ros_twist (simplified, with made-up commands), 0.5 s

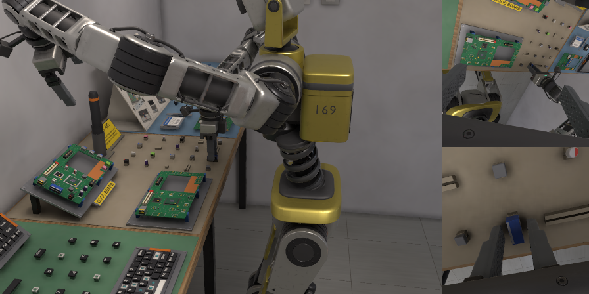R 262 -258 875, 0 0 -100, 0 -100 0, 28. L 475 180 1243, -9 -54 -83, 16 -83 53, 110. Base. Camera -37 1197 1569, 17 -90 -41, -98 -18 -2

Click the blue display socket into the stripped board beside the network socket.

right_twist: {linear: {x: 0.000, y: 0.000, z: 0.000}, angular: {x: 0.00, y: -0.01, z: 0.00}}
right_gripper: {position: 0.000}
left_twist: {linear: {x: 0.000, y: 0.000, z: 0.000}, angular: {x: 0.00, y: 0.00, z: 0.00}}
left_gripper: {position: 0.110}
cmd_vel: {linear: {x: 0.000, y: 0.000}, angular: {z: 0.000}}
